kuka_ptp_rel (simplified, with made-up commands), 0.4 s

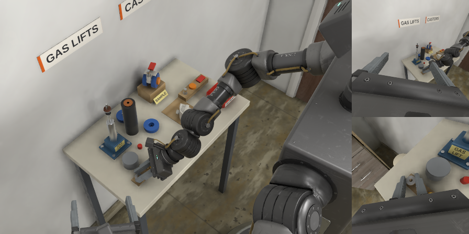R joints 59 3 -102 81 -12 -41 -95, 543 149 30, 54 54 -65, 71 -71 0, 24. L joints -32 60 51 131 -42 15 -119, 426 401 368, 75 -64 -20, -67 -70 -26, 110. Torso joints 738. Camera 64 642 1179, 35 -52 -78, -84 -55 -1

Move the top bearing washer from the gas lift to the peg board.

R: PTP_REL {A1 0.29, A2 0.14, A3 0.40, A4 0.43, A5 -0.66, A6 -0.18, A7 0.31}
R: GRIP(39.2)
